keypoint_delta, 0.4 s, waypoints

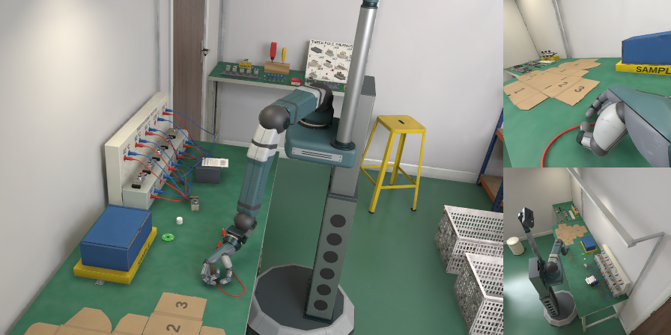R -22 1019 1106, 17 64 -75, -98 3 -20, 2, tips 17 35 107, 18 60 108, 6 44 67. Base. Camera 1824, 4 47 88, 100 -8 0

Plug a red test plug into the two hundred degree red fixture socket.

R500500500514500503487501497t500490500i499508500m500500507 B500500500
